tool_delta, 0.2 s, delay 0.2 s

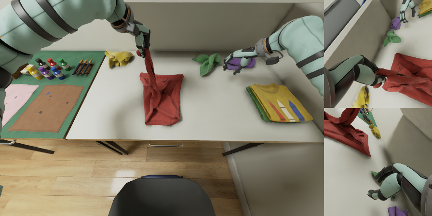R 316 329 413, 0 100 0, -72 0 69, 33, tips 13 16 104, 17 62 106, 3 62 105. L -65 230 384, 0 100 1, -53 1 -85, 0, tips 15 -31 105, 18 -44 106, 4 -36 104. Base. Head 0 41. Camera 1221, 0 85 53, 100 0 0

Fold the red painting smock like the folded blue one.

R500500500500500500499t500500500i500500500m500501499 L500516473500500493500t505457471i496529482m502513491 B500500500 E500500
